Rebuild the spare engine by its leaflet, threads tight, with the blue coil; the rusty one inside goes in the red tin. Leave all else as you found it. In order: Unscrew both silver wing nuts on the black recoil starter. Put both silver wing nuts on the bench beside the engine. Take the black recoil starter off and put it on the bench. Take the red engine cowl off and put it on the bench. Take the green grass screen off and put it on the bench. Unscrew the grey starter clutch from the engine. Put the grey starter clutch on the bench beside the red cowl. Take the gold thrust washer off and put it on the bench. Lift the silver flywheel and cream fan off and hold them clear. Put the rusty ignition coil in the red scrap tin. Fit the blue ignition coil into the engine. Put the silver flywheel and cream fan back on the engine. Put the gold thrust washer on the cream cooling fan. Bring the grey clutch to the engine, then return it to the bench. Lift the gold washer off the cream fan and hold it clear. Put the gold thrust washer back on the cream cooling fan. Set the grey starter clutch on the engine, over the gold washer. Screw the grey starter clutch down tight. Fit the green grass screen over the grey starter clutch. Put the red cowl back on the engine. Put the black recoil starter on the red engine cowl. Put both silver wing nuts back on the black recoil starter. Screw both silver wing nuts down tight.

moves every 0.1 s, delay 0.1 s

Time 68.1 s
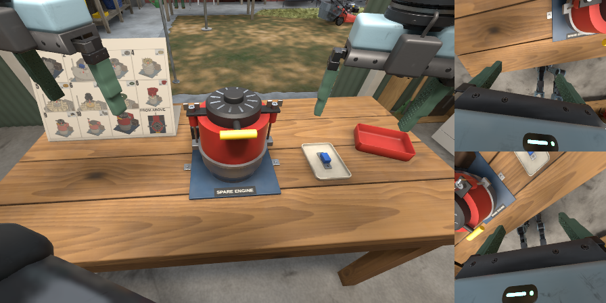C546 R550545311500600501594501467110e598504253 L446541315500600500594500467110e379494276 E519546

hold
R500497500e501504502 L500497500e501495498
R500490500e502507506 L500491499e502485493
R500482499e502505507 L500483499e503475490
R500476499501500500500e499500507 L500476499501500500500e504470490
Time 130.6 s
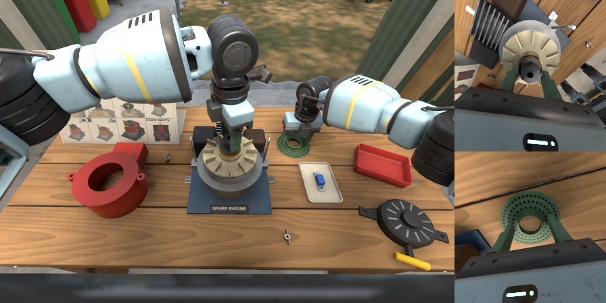C552 R558634364500600500600500498068e588558296 L501590327500600499516499401047e427540302 E500552

L500500500500557500500e500499500
L500500500500557500500
L500500500500557500500
L500500500500557500500e500499500
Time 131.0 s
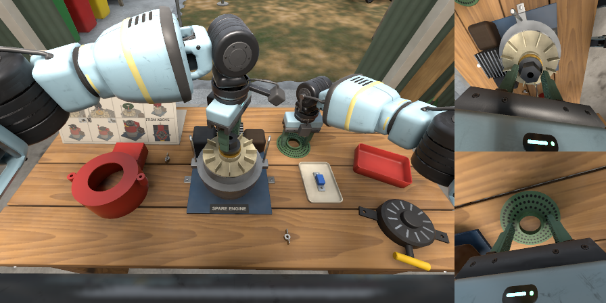C552 R558634364500600500600500498068e588558296 L501590327499600500436500423047e428540302 E500552

L500500500500557500500
L500500500501557499500
L500500500500557499500e499500500
L500500501500557500500
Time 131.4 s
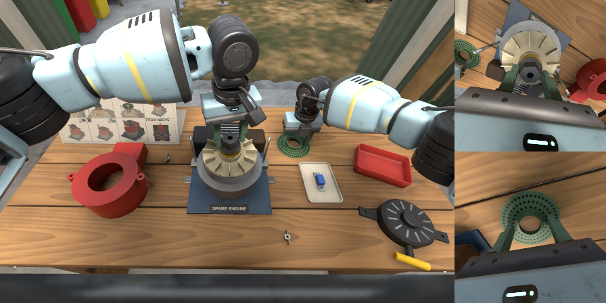C552 R558633364500600500600500498068e588558296 L501590327500600500401500488047e427540302 E500552

L500500501501557500500
L500500500500556500500e500499500
L500500499500548500500
L501500500500538500475
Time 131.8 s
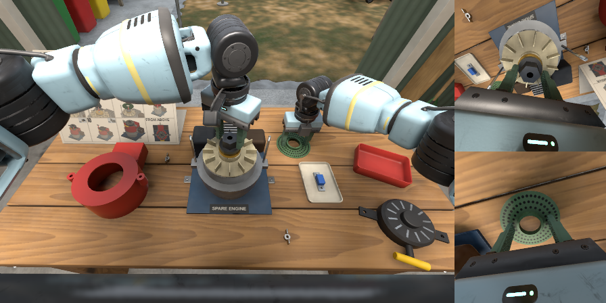C552 R558633364500600500600500498068e589558296 L501590327500600500431500573047e427540302 E500552

L500500500500522500500
hold
hold
hold
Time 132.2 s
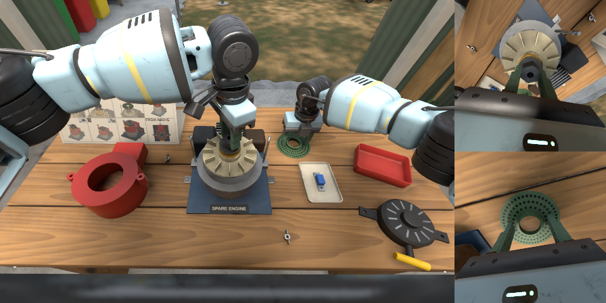C552 R558633364500600500600500498068e589558296 L501590327500600500453500588034e428540302 E500552

hold
L500500500500485500500
L500500500500469500500e500498500
L500500500500456500500
L499500500500447500500
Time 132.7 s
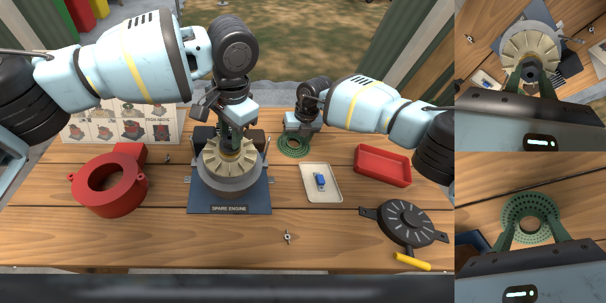C552 R558633364500600500600500498068e589558296 L501590327500600500435500576034e428540302 E500552

L499500500500443500500e499499500
L500500500500443500500
L500500500500443500500
L500500500500443500500e500499500
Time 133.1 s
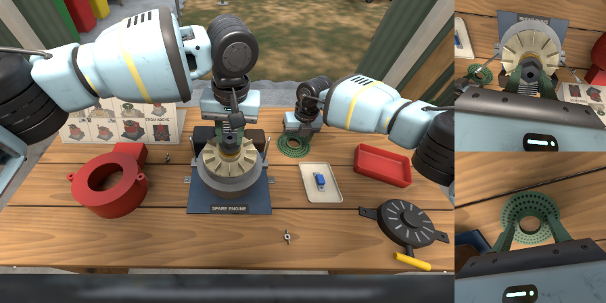C552 R558633364500600500600500498068e589558296 L501590327500600500400500494034e428540302 E500552

L500500500500442500500
L500500500500442500500
L500500500499443500500e501499500
L500500500499443500500
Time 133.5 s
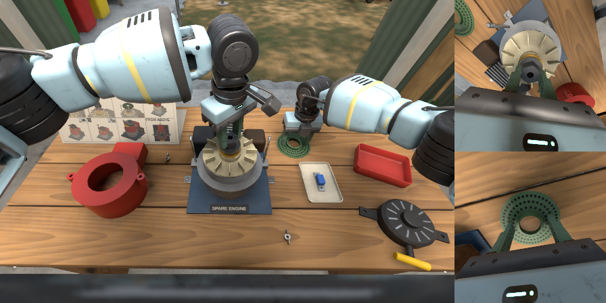C552 R558633364500600500600500498068e589558296 L501590327500600501432500427034e428540302 E500552

L500500500499443500500
L501500500499443500500e501499500
L501500500499442500500
L501500500499442500500
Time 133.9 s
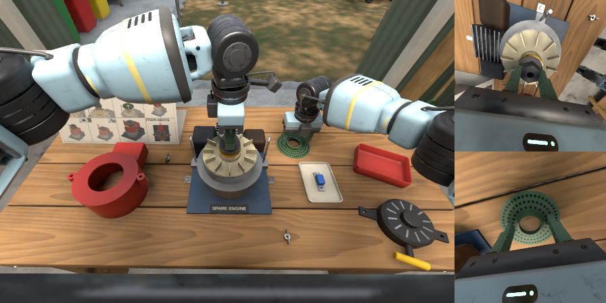C552 R558634364500600500600500498068e589558296 L501590327499600500510500400034e428540302 E500552

L501500500499443500500
R500500500 L501500500499443500500e500498500
L500500501499442499500
L500500501499442499500
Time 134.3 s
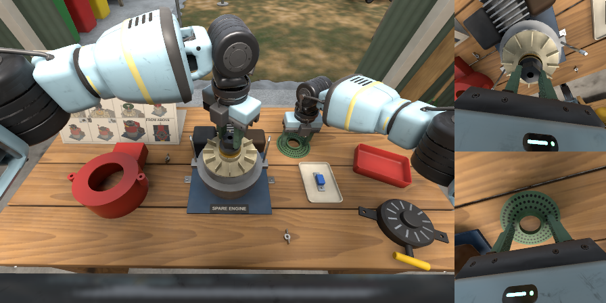C552 R558634364500600500600500498068e589558296 L501590327499600500587501452034e428539302 E500552

L500500501499443499500
L500500501499443499500e499498500
L500500501500442499500
L500500501500444500500
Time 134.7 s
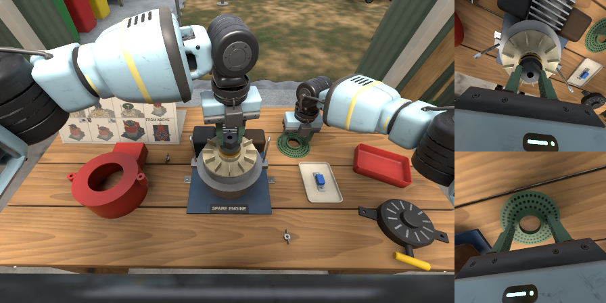C552 R558633364500600500600500498068e589558296 L501590327500600500597500524034e428539302 E500552

L500500501500453500500
L500500501500464499500
L500500501500479500500e500497500
L500500501500493500513
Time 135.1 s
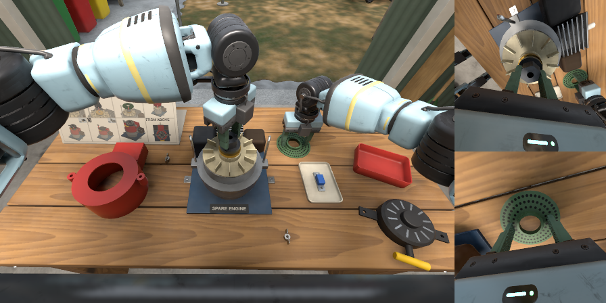C552 R558633364500600500600500498068e589558296 L501590327500600500555500583034e428539302 E500552

hold
hold
hold
L500500499500502500500
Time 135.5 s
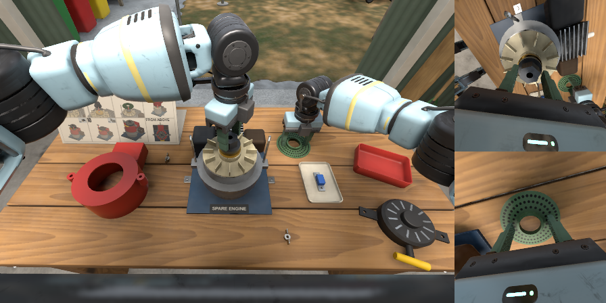C552 R558633364500600500600500498068e589558296 L501590327500600500553500585047e428539302 E500552

L500500499500515500500
L500500500500530500500
L500500500500543500500
L500500500500552500500e500499500
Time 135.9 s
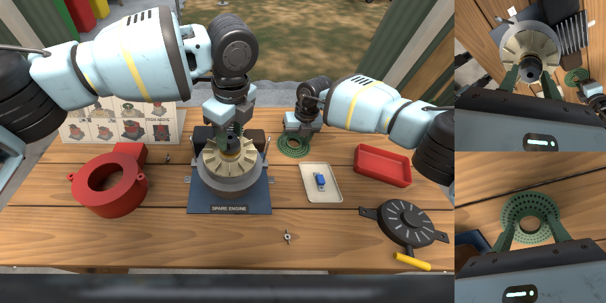C552 R558633364500600500600500498068e589558296 L501590327500600500576500565047e428539302 E500552

L500500500500556499500
L500500500500557499500
L500500500500557500500e501499500
L500500500500557500500
